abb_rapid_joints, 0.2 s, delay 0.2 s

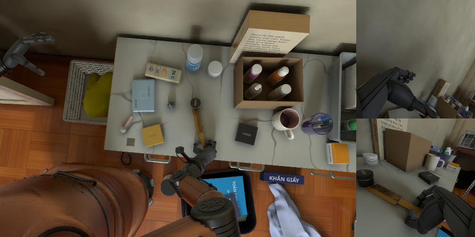R joints 69 84 7 94 -18 -57 24, 347 -454 -2, 54 17 -82, 29 -96 0, 5, tips 15 25 90, 16 49 92, 5 37 57, -8 34 51. L joints 32 78 18 84 80 60 -89, 534 33 291, -15 -99 -6, -97 16 -18, 81, tips 13 10 103, 18 -89 104, 3 -89 105, -11 -90 102. Torso joints 7. Camera 296 -359 1079, 12 1 -99, 9 -100 0
T_ROB_R: MoveAbsJ [68.9,83.6,7.2,93.6,-18.3,-57.1,23.9], vmax, fine, tool0;
T_ROB_R: g_MoveTo 5.4;
T_ROB_R: Set_thumb [15.5,24.9,90.4];
T_ROB_R: Set_index [15.7,49.1,91.5];
T_ROB_R: Set_middle [5.3,36.6,56.8];
T_ROB_R: Set_ring [-8.2,34.2,50.6];
T_ROB_L: MoveAbsJ [31.7,78.1,17.9,83.9,79.6,59.5,-88.5], vmax, fine, tool0;
T_ROB_L: g_MoveTo 80.6;
T_ROB_L: Set_thumb [12.6,10.3,103.3];
T_ROB_L: Set_index [17.8,-89.0,104.3];
T_ROB_L: Set_middle [3.3,-89.5,105.3];
T_ROB_L: Set_ring [-10.6,-90.1,102.1];
Set_torso [6.6];

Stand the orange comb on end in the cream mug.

T_ROB_R: MoveAbsJ [68.6,77.0,6.1,102.5,-17.7,-60.1,21.3], vmax, fine, tool0;
T_ROB_R: g_MoveTo 1.7;
T_ROB_R: Set_thumb [14.3,26.4,89.2];
T_ROB_R: Set_index [15.9,45.6,90.0];
T_ROB_R: Set_middle [5.3,37.7,53.7];
T_ROB_R: Set_ring [-8.2,35.3,48.1];
